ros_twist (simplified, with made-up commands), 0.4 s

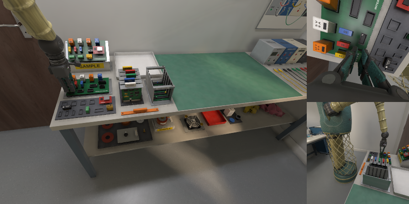R 731 -77 54, 0 0 -100, -99 -13 0, 13. Base. Camera 112 -412 580, 69 -13 -71, -9 -99 9

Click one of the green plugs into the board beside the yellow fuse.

twist: {linear: {x: -0.003, y: 0.000, z: -0.012}, angular: {x: 0.00, y: 0.00, z: 0.00}}
gripper: {position: 0.007}
cmd_vel: {linear: {x: 0.000, y: 0.000}, angular: {z: 0.000}}
